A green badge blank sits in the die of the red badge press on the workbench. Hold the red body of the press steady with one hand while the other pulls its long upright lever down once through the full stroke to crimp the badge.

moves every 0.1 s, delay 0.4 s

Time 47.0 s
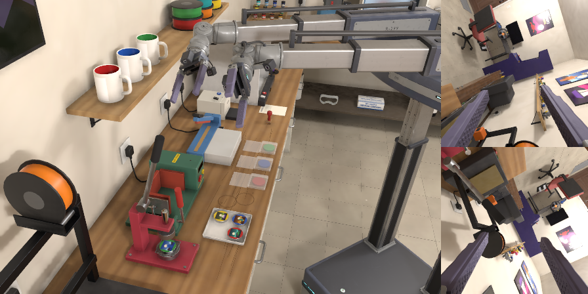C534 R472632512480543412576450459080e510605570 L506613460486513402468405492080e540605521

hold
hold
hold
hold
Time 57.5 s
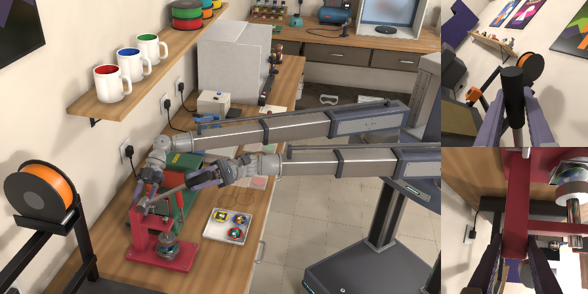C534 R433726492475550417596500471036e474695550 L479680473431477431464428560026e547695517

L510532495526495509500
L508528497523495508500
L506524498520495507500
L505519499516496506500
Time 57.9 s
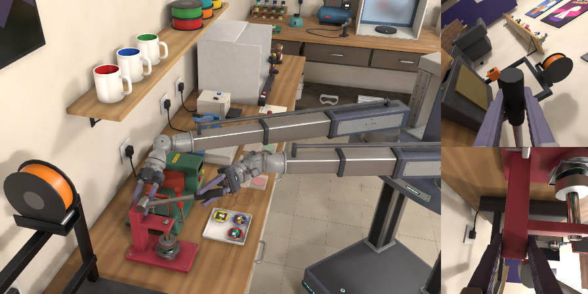C534 R433726492475550417596500471036e474695550 L486694471437498423470409527026e551695519

L503513500511497504500
L502509500508498503500
L501505501
L501503501504500502500
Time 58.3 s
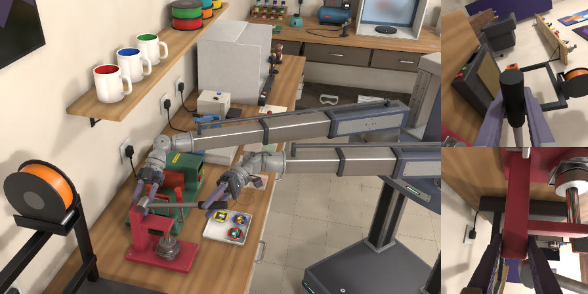C534 R433726492475550417596500471036e474695550 L489704469442514420478403499026e550695520

hold
hold
hold
hold
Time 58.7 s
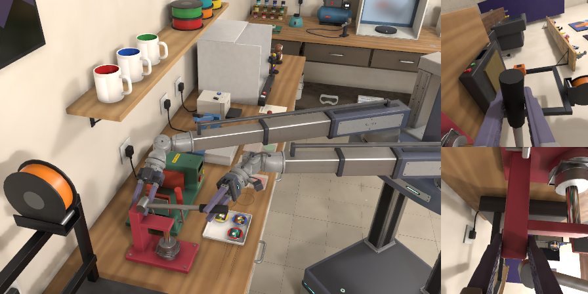C534 R433726492475550417596500471036e474695550 L489707469444519419480402491026e550695520

hold
hold
hold
L499496501498502500500
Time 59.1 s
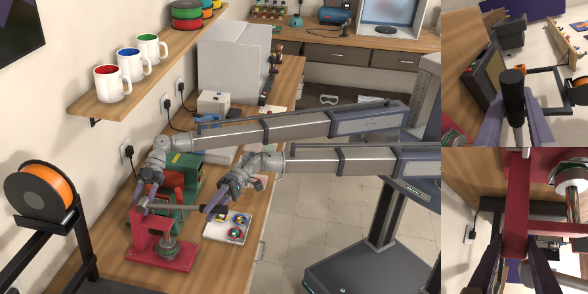C534 R433726492475550417596500471036e474694550 L489707469444519420480402490026e550694520

L498491501494503499500
L495480502486506496500
L493470503478507494500
L490463504472508492500
L487459506470508491500
L484457508467507491500
L482456509467506492500
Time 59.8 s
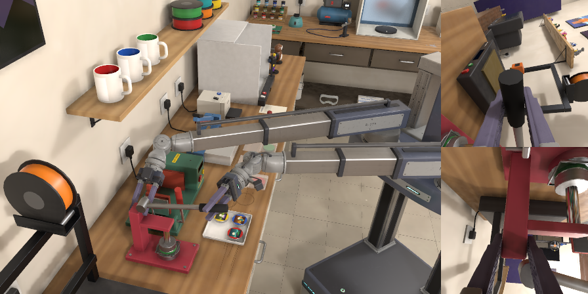C534 R433726492475550417596500471036e474695550 L489705469442516420478403497026e551695520

L479456510467505493500
L476457510468504495500
L474458511469503497500
L472461512471503499500
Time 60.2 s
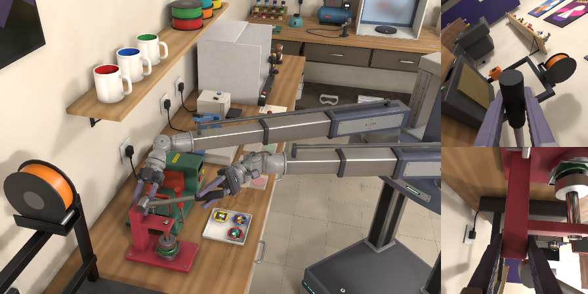C534 R433726492475550417596500471036e474695550 L485691470435494424467412535025e550695519

L471463513474502500500
L469466513476502501500
L469470513478501502500
L470474512481501502500
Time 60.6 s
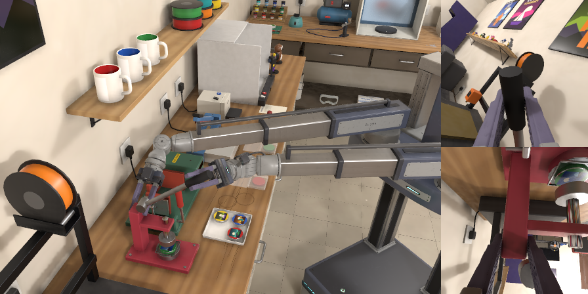C534 R433726492475550417596500471036e474695550 L476677473431471434462437568026e545695516

L472478511484501503500
L474482511487501503500
L478486509489501502500
R500498503499502500529 L482489508492501502530
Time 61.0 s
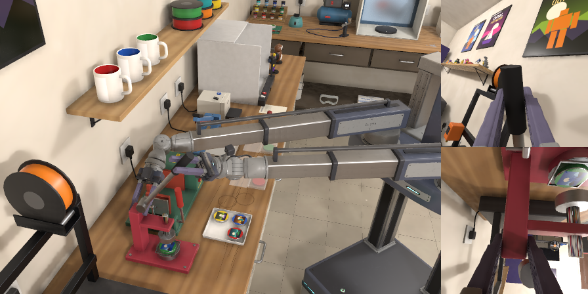C534 R433726492475550417596500471036e474695550 L465665477431451447463461584026e534695513

L487492506494501501500
L491494504496501501500
hold
L498497502
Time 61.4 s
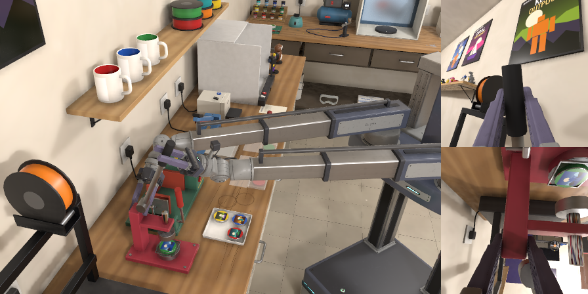C534 R433726492475550417596500471036e474695550 L455658481432441456463476590026e523695510

R502498499 L501497501499500501500
hold
hold
hold
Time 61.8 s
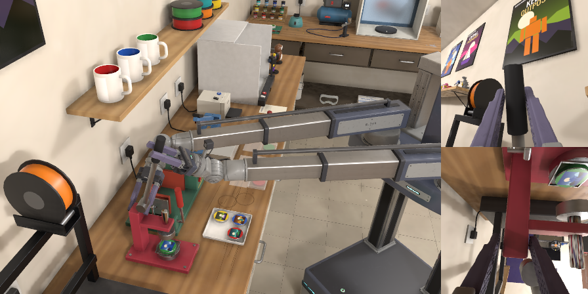C534 R433726493474550417595499470049e474695551 L451657483432439460464481591034e519695510

R503498504500500501516 L506496502499500501524
R504497509 L512495506498500502500
R506495518499500501500 L523495510
R508494525498500501500 L532497513
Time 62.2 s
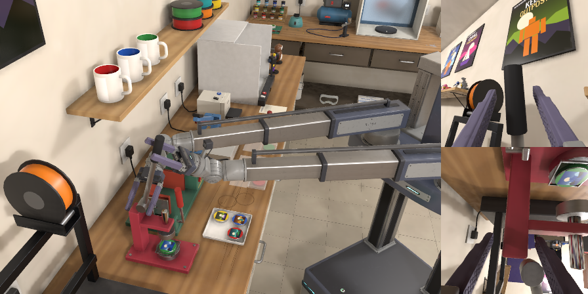C534 R433726493474549417595499469065e474695551 L450656483432438461464482591056e518695510

R510490531496500501500 L540498515
R511486533494500501500 L542498516
R511483535493499502500 L543498516
R510480534492500503500 L542498516
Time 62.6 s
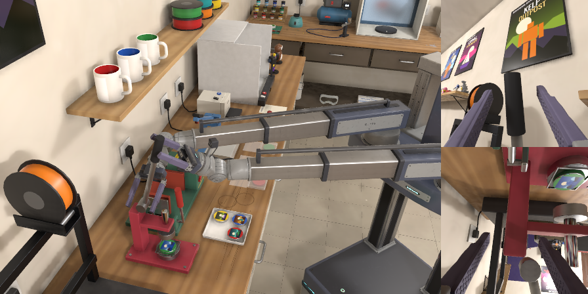C534 R434725498473548417595500469079e476695554 L456656486433437462464483592072e522695511

R509479529491500503500 L537498514
R508480524492500503500 L531498511
R505485517494500502500 L521499507
R503489510496500501500 L514499505
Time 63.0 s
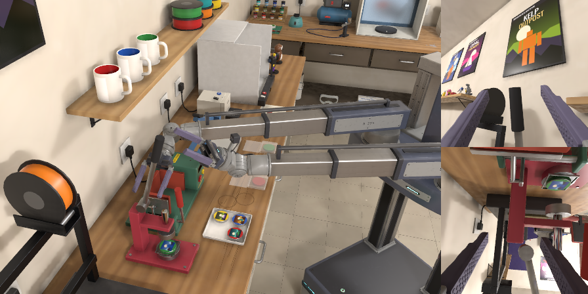C534 R438720512472540413595500470080e480695568 L473655492433437462464483592080e538695516

R502493504
L503498500
hold
hold
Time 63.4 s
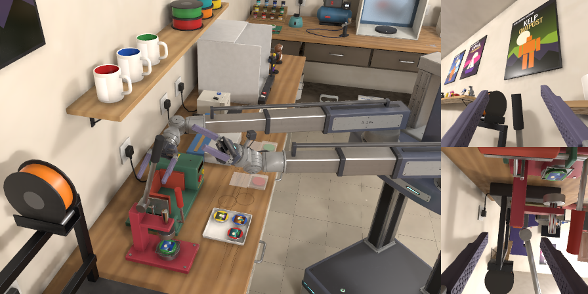C534 R441714521471530409595500469080e484695579 L484655496433437462464483592080e551695521

hold
hold
hold
hold
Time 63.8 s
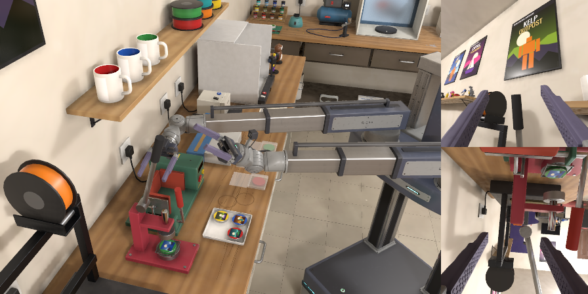C534 R441713522471529409595499469080e484695581 L485655497433437462464483592080e552695521

hold
hold
hold
hold
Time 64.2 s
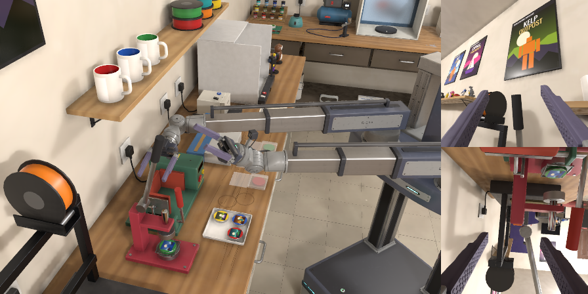C534 R441713522471529409595499469080e484695581 L485655497433436462464483592080e552695521

hold
hold
hold
hold
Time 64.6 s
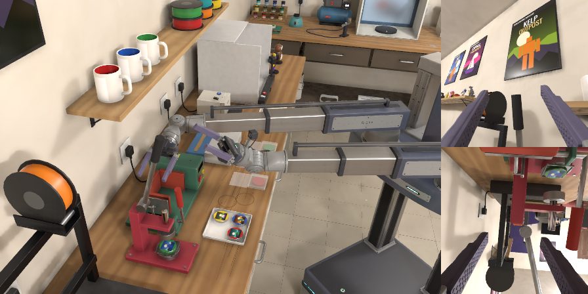C534 R441713522471529409595499469080e484695581 L485655497433436462464483592080e552695521

done
